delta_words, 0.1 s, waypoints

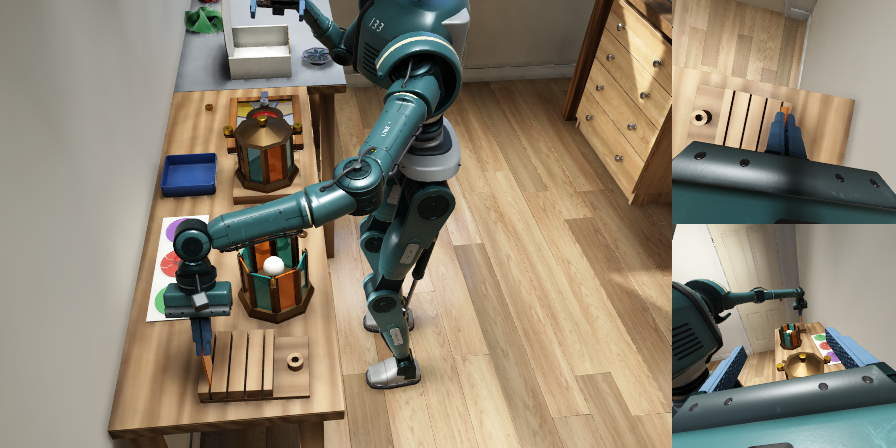R -147 645 1457, 3 7 -100, -100 -8 -3, 110. L -236 898 627, 2 92 -40, -100 -1 -5, 2. Base. Camera 1033, 0 69 73, 100 0 0

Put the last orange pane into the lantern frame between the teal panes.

R right 0 L left 1 up 46 tipaway 0 open 2 B501499500
